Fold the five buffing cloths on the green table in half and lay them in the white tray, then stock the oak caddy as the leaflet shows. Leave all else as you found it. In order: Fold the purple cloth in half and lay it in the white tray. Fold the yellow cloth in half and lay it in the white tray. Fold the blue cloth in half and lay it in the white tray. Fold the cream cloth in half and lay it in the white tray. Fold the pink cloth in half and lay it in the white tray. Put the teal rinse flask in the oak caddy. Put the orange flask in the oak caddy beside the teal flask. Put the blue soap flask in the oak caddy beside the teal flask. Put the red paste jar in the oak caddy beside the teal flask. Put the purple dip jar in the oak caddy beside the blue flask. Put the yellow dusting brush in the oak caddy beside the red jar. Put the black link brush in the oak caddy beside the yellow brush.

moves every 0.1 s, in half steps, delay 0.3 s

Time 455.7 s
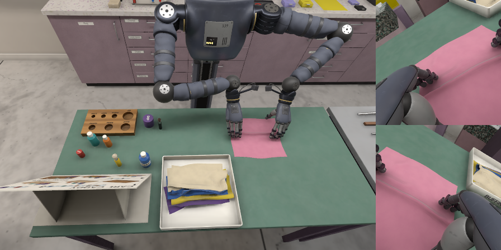C553 R572699398519598500499500400096t515488623i521605624m504605626r488606622l472604602e484650406 L613699398481598500501500600096t515510623i521396624m504395625r488395622l472399604e679613466

R500502482i500498499m500496500r500495500l500494503 L498502481t500505498m500504500r500505500l500504502
R500504484i500497500m500496500r500495500 L500502482t500500499i500503499m500505500r500505500l500502501
R500502484t500504500i500496500m500495500r500495500l500495502 L502502482498500500500t499496500i500505500m500505500r500505500l500503501
R501502484498500500500t500506500i500496500m500495500r500495500 L500502484i500505500m500505500r500504500
R501502486i500497500m500495500r500495500l500496502 L500502484t500495500i500505500m500505500r500505500l500503501e494496480
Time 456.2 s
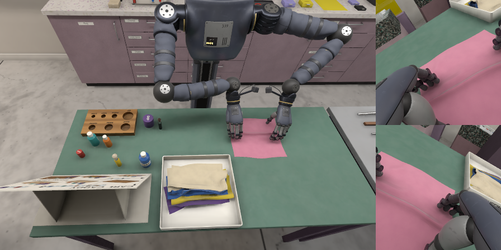C553 R572699394519598496498497400086t515497625i521597625m504599625r488596622l472596606e484650406 L613700393481598497502503600083t516501624i521404625m504402625r488404621l472405607e678614465

R499504485i500496500m500495500r500496500 L501502484i500504500m500505500l500502501
R499504485t500502500i500496500m500495500r500495500l500496501 L501504486t500495500i500505500m500505500r500505500l500504501
R500506492i500496500m500495500 L500506490m499505500l500504501
R501506496498500502500t500502499i500496500m500495500 L501506494498500500500t500492500i500504500m500502500
R500508498 L500506498t501484499i500509500m500504499
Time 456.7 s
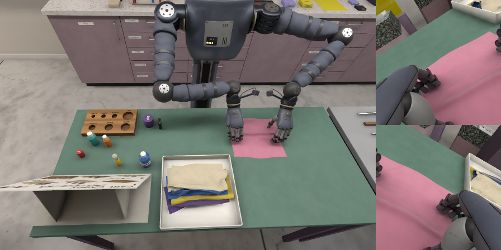C553 R572700390519598495498496400073t515503625i521591626m504591625r488589622l472591609e484649406 L614700389481598496502504600069t515495624i521412625m505410625r488411621l472409608e677614461

R500508500500500500500t500503500i500496500m500495500r500497500l500497500 L500508500t500496500i500502500m500501500r500505500l500504500
Rt500506500i500496500m500497500 L500508500t501484499i500507500m500505500r500507500l500507500
Rt500506500i500496500m500495500r500495500l500495500 Lt501477497i500510499m500507499r500508500l500507500
R500508500498500502500i500496500 L500508500t503467494i500516498m500510499
Rt500506500i500495500m500495500r500495500l500495500 L502508498496498501500i500513498m500509499r500505500l500504500
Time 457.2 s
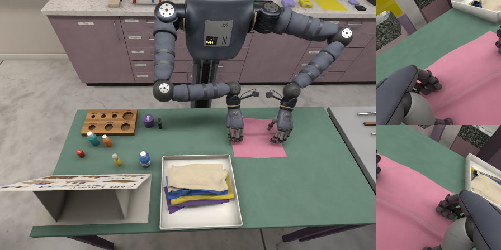C553 R573701389519598495498495400064t515505624i521585626m504584625r488585622l472586609e484649406 L614701388481598496502505600058t515489624i521419625m504415625r488416621l473415609e677615459

R498508500t500507501i500495500 L502506500t499512502i500494501m500502501r500501500l500501500
R498508500496500499500t500511501i500495500m500495500r500495500l500495500 L501506504t498520505i500492502m500503501r500502500l500502500
R500508502t500512500i500496499m500497499r500494500l500495500 L501506506500500500500t498518504
Rt501527497i500489498m500494499 L501506506t499506502i500502501m500503501r500504500l500504500
R498510500496502501500t503541490i500482495m500491497r500496500l500497500 L501506506500500500500t499501501i500503500m500501500r500506500l500506500
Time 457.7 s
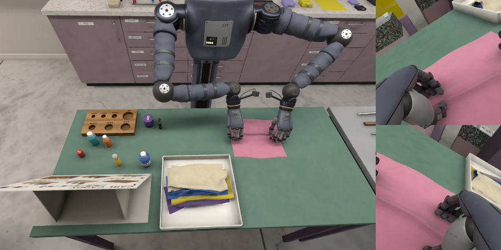C553 R573701390519598495498495400057t515506624i521578626m504578625r488579622l473580609e484649406 L613702388481598494502507600027t516469622i521429625m504424624r488424621l472422609e677615460

R498508498t503543488i500481495m500489497r500496500l500496500 L501508506t500491498i500508498m500504499r500506500l500506500
R500506500496500501500t503529489i499483496m500487498r500491500l500491500 L501508506498500500500t502476492i500515496m500509497r500505500l500505500
Rt501511496i499489498m500489499r500489500l500489500 Lt503471488i499517495m500510497
Rt500502501i500491499m500493500r500488500l500490500 Lt502480492i500511497m500508498r500503500l500503500
R501506504500500500500t500497503i500493499m500497501r500496499l500492500 Lt500497500i500504499m500503500r500505500l500504500
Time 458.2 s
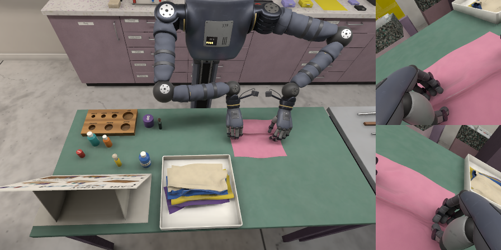C553 R573702390519598492498493400001t517546616i521559621m504566622r488572621l473573609e484650406 L613701389481598493502508600025t516469623i521432625m504426625r488431621l472428609e677616461

Rt499494504i500495500r500495498l500494500 Lt500505504i500502500m500500501l500504500
Rt499493503i500497500m500499501l500495500 Lt499508504i500501500r500505500l500503500
Rt500492503i500501500m500501501r500498500l499500500 Lt499509504i500498501m500499501r500504500l500501500
Rt499489503i500507501m500506501r500501500l500507500 Lt499514504i500496501m500499501r500502500l500498500
R500504502t499488504i500510502m500508502r500503501 Lt499516504i500494502m500499501r500501500l500497500
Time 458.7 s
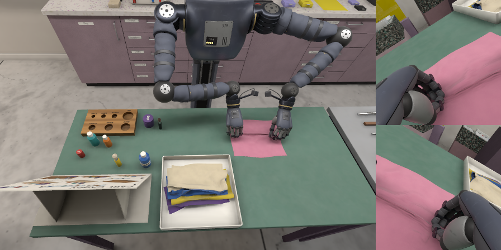C553 R573701390519598490498491400000t516544620i521555624m504558623r488565621l473559609e484650406 L613702389481598491502509600000t517453619i521441623m504435623r488432622l472434609e677616461

Rt499490503i500509502m500508502l500508500 Lt499514503m500500501
Rm499507502l500505500 Lm500500501
Rt500491502m499506501r499502500 Lt499508502
Rt500490502m499505501r499502500 Lt499509502r499501499
Rt500495502i500499500m500503501r500497500l500497500 Lt499505502i500502500m500502500r499504499l500502500
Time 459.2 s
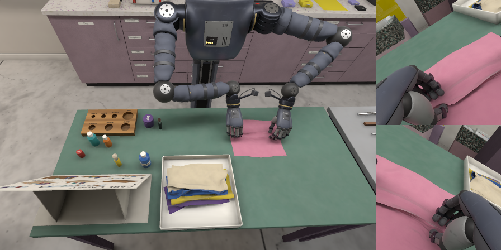C553 R573701390519598491498491400015t515534623i521565626m504563625r488566622l472566609e484650406 L613701389481598491502509600017t516467623i521435625m504434625r488432622l472432609e677616461

Rt500502500i500496499m500498500r500493500l500494500 Lt500495499i500505499m500502499r500506500l500506500
Rt501509497i500492498m501496499 Lt502484495i500511497m500505498
Rt501515495i500490497m501494498l500496500 Lt503477491i499513496m500507498r500504500
Rt501509497i500495499m500496499 Lt502484494i499509497r500504499l501502500
Rt500498501i500501500m500500501 Lt500493498i500505499l501502500
